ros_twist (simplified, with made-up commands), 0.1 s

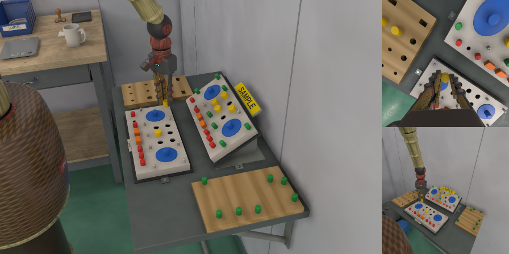R 492 369 96, 0 0 -100, 73 -68 0, 22. Base. Camera 547 -825 848, 2 80 -60, 100 -6 -4

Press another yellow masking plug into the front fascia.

twist: {linear: {x: 0.004, y: -0.183, z: -0.030}, angular: {x: -0.02, y: -0.02, z: 0.30}}
gripper: {position: 0.000}
cmd_vel: {linear: {x: 0.000, y: 0.000}, angular: {z: 0.00}}
